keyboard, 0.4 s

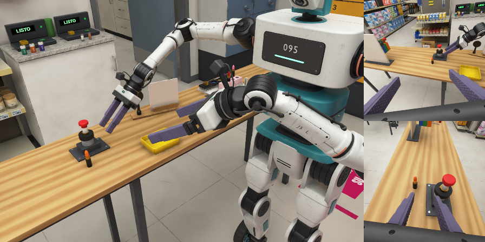R -321 613 1012, -59 68 -43, -59 0 81, 52. L -49 400 662, -76 50 41, 47 0 88, 128. Base. Camera 1531, -2 51 86, 100 4 0

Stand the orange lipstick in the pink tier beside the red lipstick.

R> a19 f40 s57 k1 e2 j2 z3
